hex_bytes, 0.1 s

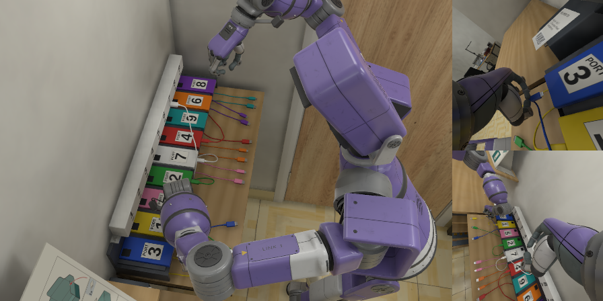R 3 814 832, 1 100 0, -81 1 -58, 4, tips 18 33 107, 18 61 108, 6 44 74, -10 40 66. L -90 1167 451, 19 98 1, -7 1 100, 0, tips 17 -38 107, 22 -52 108, 7 -45 63, -10 -43 56. Base. Camera 2078, 0 82 58, 100 0 0

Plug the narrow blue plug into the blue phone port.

800800800800800800F4A8008008008008008008008008008008008008158037F87FD7F47F2FFF800800800800800800800800800800800800800800800
